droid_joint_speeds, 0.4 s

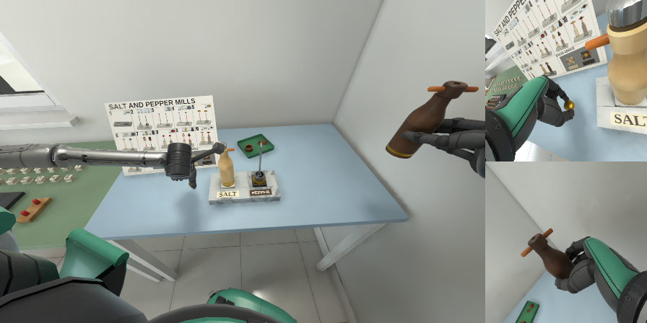R joints 18 74 -14 137 20 -49 135, 520 -210 326, 66 67 -35, 73 -68 6, 47, tips 15 14 124, 21 75 125, 4 75 125, -13 73 121, -28 90 109. L joints 101 82 -118 137 40 -90 117, 367 330 95, 0 -1 -100, -59 -81 0, 9, tips 15 -30 124, 15 -65 125, 7 -45 63, -10 -43 56, -22 -41 51. Torso joints 290. Base. Head 21 40. Camera 112 31 529, 66 28 -70, 36 -93 -3

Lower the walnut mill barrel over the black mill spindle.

[0.55, -0.84, -0.66, -0.18, -0.39, -0.43, -0.30, 0.67, 0.000, 0.000, 0.000, 0.000, 0.000, 0.000, 0.000, 0.000, 0.000, 0.000, 0.000, 0.000, 0.000, 0.000, 0.000, 0.38, -0.17, 0.44, 0.14, 0.67, -0.44, -0.14, 1.00, 0.000, 0.000, 0.000, 0.000, 0.000, 0.000, 0.000, 0.000, 0.000, 0.000, 0.000, 0.000, 0.000, 0.000, 0.000, 0.000, 0.000, 0.000, 0.000, 0.00, 0.00]
